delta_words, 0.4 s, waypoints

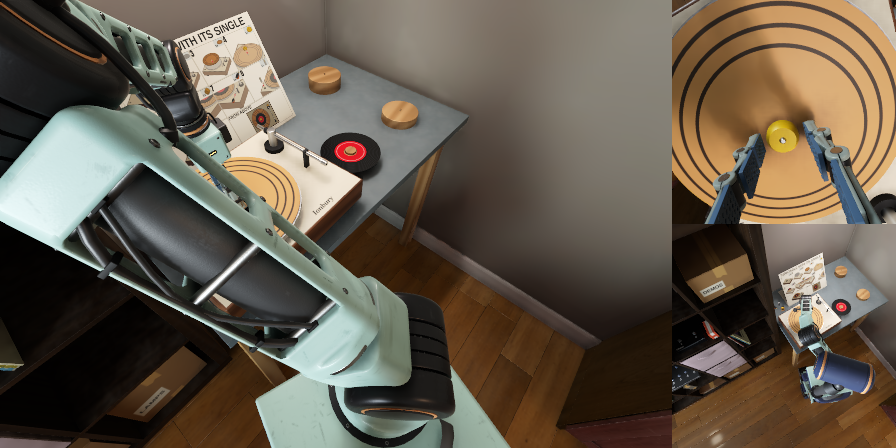R -227 505 456, 7 100 7, -65 0 76, 49. Base. Head -29 53. Camera 1442, 0 80 60, 100 0 0

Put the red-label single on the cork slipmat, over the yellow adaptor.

R up 14 tipaway 0 B500500500
